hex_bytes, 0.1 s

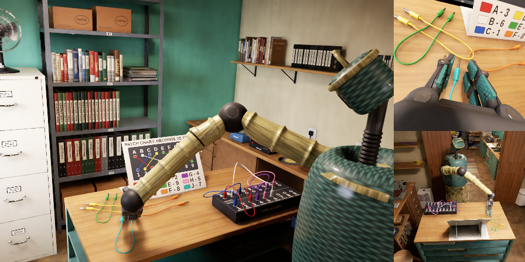R -242 715 1251, -16 64 75, 97 -1 22, 31. Camera 1575, 1 26 97, 100 -5 0

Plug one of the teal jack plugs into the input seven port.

7F080680F800800800B9D
